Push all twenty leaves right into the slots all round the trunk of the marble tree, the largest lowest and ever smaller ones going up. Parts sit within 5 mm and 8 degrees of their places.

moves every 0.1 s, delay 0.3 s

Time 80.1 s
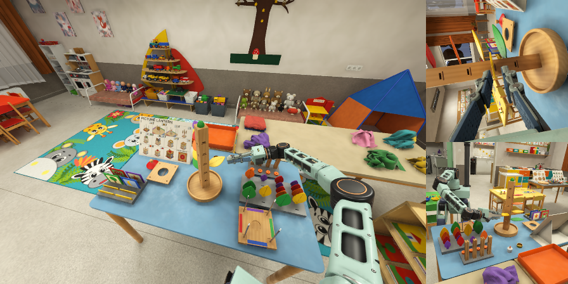C540 R528650386404528498527594522020e604599305

R516507503513492489500
R516507503513492489500
R516507503512493489500
R517506502512493489500
R517506502513492489500
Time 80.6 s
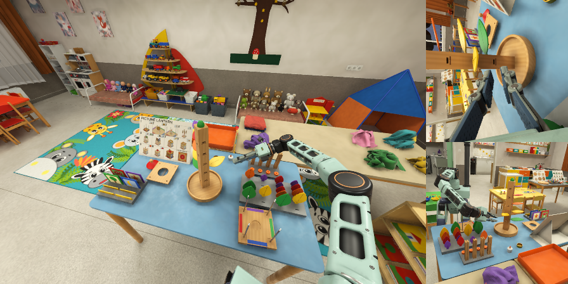C540 R538654388413549495540576550014e601593308

R518506501513491489500
R518505501512491489500
R518505501512492489500
R518506500512492490500
R518506499512491490500
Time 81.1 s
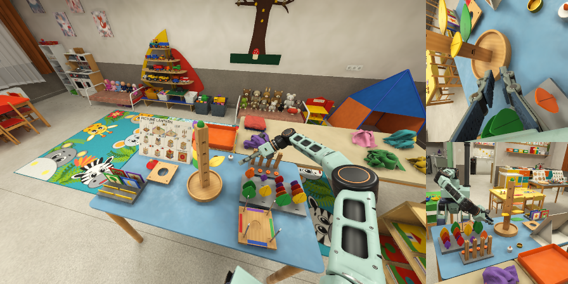C540 R548658389426567496544553573014e601586307

R518505499512491489500
R518506498512491489500
R518507497511490490500e509492490
R518509496510490490500
R516510495511491490500
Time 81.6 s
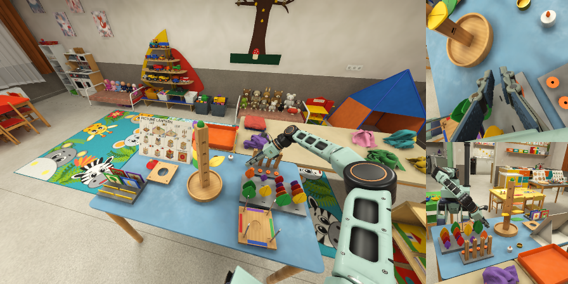C540 R557660389439579501539529588014e604580304

R514510495510492491500
R510508495507494493500
R506504497504496496500
hold
R501501500
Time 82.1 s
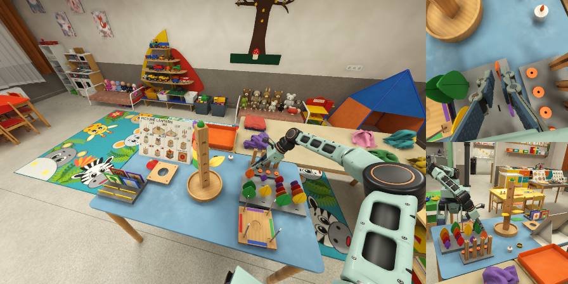C540 R566665387453588509525504597014e609575298

hold
hold
R498508501499500499500
R495516502
R490524503499501499500
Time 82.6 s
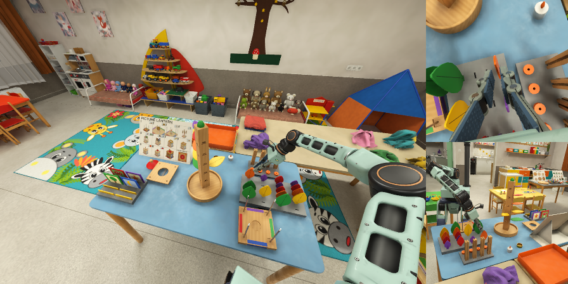C540 R567667386455589510522499598014e610574297

R488526504
R489522503
R492516502
R496508501
hold
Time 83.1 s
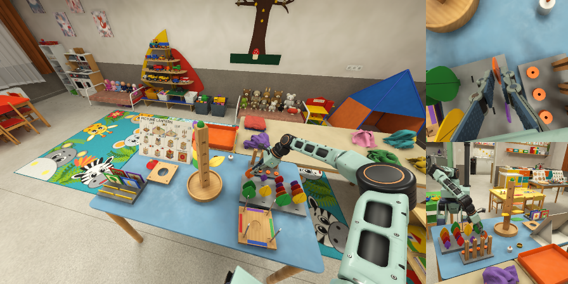C540 R563677387457590509522501598014e607580301

hold
R500500499500500500486
hold
hold
hold
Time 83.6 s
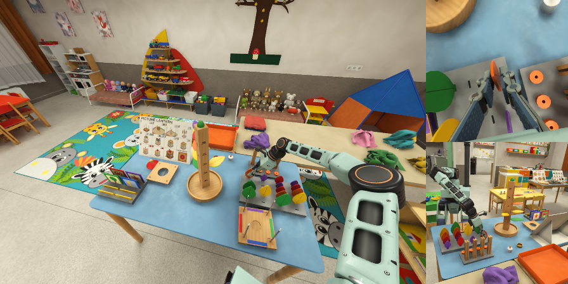C540 R561680388457590510522500597014e606581302

hold
hold
R500498500
R500491500
R500482500
